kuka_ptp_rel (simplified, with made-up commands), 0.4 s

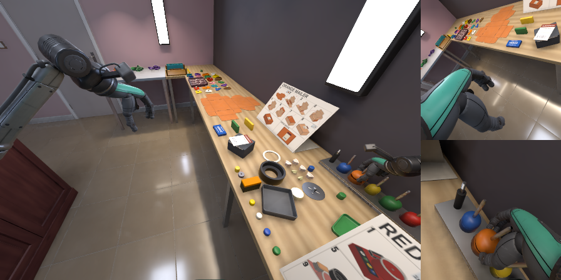R joints 57 76 -75 61 75 -33 41, 492 -661 62, 9 10 -99, 72 -69 0, 47, tips 15 16 124, 24 78 125, 6 78 125, -10 43 56, -22 42 51. L joints 60 51 -31 113 62 -93 27, 501 219 335, 0 0 -100, -97 25 0, 64, tips 15 -7 124, 24 -86 125, 6 -86 126, -10 -40 66, -21 -39 60. Torso joints 323. Base. Head 0 36. Camera 111 0 571, 78 0 -63, 0 -100 0

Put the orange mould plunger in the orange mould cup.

R: PTP_REL {A1 -0.13, A2 -0.56, A3 0.04, A4 -0.90, A5 0.37, A6 0.25, A7 -0.56}
R: GRIP(32.5)
L: GRIP(64.1)
